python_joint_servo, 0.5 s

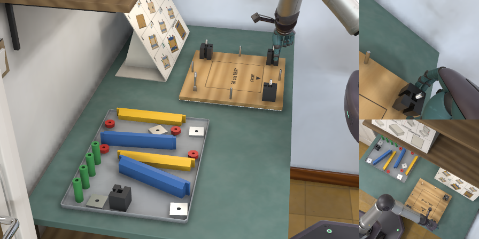R joints 22 53 -38 102 21 6 31, 352 -452 860, 2 0 -100, -2 -100 0, 57, tips 15 11 124, 24 83 126, 7 83 125, -10 40 63, -21 39 58. Torso joints 702. Base. Camera 394 1309 1755, 15 -81 -57, -98 -18 0
arm.servo_j([0.389, 0.923, -0.658, 1.787, 0.371, 0.097, 0.533])
arm.gripper.move(0.057)
arm.move_thumb(0.015, 0.011, 0.124)
arm.move_index(0.024, 0.083, 0.126)
arm.move_middle(0.007, 0.083, 0.125)
arm.move_ring(-0.010, 0.040, 0.063)
arm.move_little(-0.021, 0.039, 0.058)
torso.move(0.702)
base.move(0.000, 0.000, 0.000)

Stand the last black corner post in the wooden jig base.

arm.servo_j([0.181, 0.752, -0.783, 1.892, 0.320, 0.184, 0.527])
arm.gripper.move(0.056)
arm.move_ring(-0.010, 0.040, 0.066)
arm.move_little(-0.021, 0.039, 0.059)
